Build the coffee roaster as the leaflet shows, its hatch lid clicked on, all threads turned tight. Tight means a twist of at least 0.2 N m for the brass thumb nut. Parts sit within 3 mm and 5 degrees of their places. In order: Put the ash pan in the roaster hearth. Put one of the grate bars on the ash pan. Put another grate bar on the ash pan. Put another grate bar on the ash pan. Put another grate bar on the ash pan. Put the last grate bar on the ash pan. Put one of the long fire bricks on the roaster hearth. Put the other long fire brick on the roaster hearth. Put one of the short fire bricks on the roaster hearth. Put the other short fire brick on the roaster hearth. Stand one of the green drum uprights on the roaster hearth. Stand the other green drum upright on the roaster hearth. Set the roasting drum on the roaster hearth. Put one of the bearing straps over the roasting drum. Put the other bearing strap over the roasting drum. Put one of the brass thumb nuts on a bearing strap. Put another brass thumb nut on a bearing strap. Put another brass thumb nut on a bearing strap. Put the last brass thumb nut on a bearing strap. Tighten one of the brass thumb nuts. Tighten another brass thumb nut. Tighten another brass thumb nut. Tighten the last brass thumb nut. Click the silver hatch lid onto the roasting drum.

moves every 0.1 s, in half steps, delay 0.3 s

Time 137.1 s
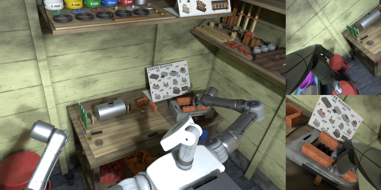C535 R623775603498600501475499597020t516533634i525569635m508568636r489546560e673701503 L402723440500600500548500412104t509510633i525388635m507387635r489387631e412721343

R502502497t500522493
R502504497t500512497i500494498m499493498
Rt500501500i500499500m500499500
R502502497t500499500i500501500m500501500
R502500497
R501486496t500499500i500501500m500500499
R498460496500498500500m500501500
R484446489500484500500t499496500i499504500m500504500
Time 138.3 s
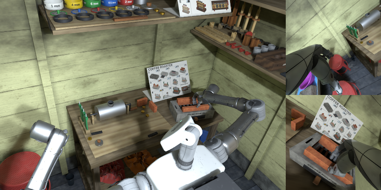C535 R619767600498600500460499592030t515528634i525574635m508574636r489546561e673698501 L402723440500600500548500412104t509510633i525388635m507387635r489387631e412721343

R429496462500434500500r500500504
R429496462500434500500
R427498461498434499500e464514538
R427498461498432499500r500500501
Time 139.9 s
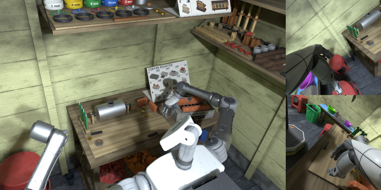C535 R567775574500600501412500453036t514525634i525577635m507577636r489543571e645712525 L401723440500600500548500412104t509510633i525388635m507387635r489387631e412721343

B502500500
B509500500
B519500501
B529499501
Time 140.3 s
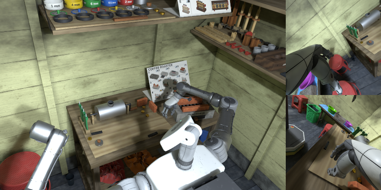C535 R567775574500600501412500453036t514525634i525577635m507577636r489543571e645712525 L401723440500600500548500412104t509510633i525388635m507387635r489387631e412721343

B538499501
B546499501
B550499501
B552499501
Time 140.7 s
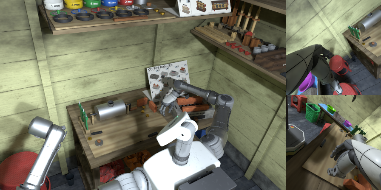C535 R561775584500600501412500453036t514525634i525577635m507577636r489543571e639713536 L396723450500600500548500412104t509510633i525388635m507387635r489387631e406721354

B552500502
B550500502
B546499501
B539499501
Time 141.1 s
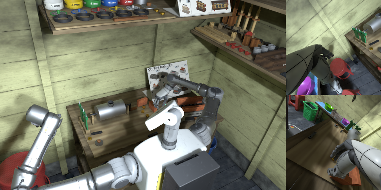C535 R550775604500600501412500452036t514525634i525577635m507577636r489543571e628712556 L385723470500600500549500413104t509510633i525388635m507387635r489387631e396721373

B530499501
R503496495 B521499501
B510500500
hold
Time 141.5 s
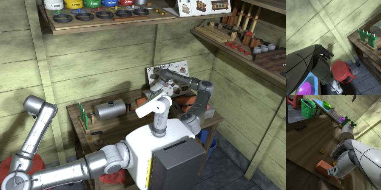C535 R541775619500600500412500452036t514525634i525577635m507577636r489543571e621712569 L377724484500600500549499413104t509510633i525388635m507387635r489387631e389721385

hold
hold
hold
R502514501
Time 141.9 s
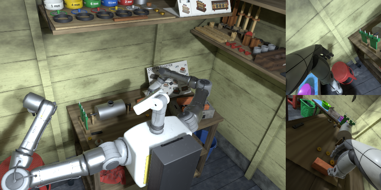C535 R540774621500600501412500452036t514525634i525577635m507577636r489543571e619712573 L376723486500600500549500413104t509510633i525388635m507387635r489387631e387721389

R504526498
R506530495
R506532495500500500500
R505534496
